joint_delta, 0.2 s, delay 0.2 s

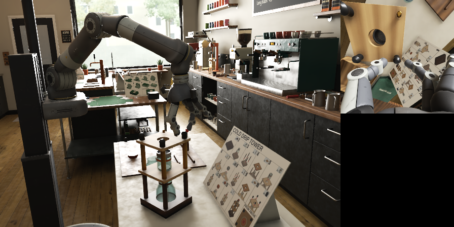R joints 55 48 4 65 -22 78 -100, 494 -544 1105, 4 2 -100, 90 44 5, 45, tips 0 -39 177, 30 124 157, 0 30 178, -30 125 157. Torso joints 886. Base. Camera 119 -1527 1427, 30 92 -25, 95 -32 -4

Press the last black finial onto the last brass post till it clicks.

R478415504602510477537497t500505499i500500500m500502500r500500500 B500500500
